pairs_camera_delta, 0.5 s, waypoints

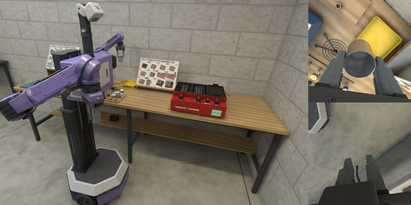R -241 65 688, -4 90 43, 67 34 -66, 24. L -365 -500 1837, -4 89 44, 97 -6 23, 48. Base. Camera 682, 4 -90 -43

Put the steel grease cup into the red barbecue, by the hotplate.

R: position x=+0 y=+0 z=+0 | L: position x=+107 y=+31 z=-54 rotation rx=-2.5 ry=+39.1 rz=+18.5 grip=-4 | base forward=+0 left=+0 turn_left=+0.0
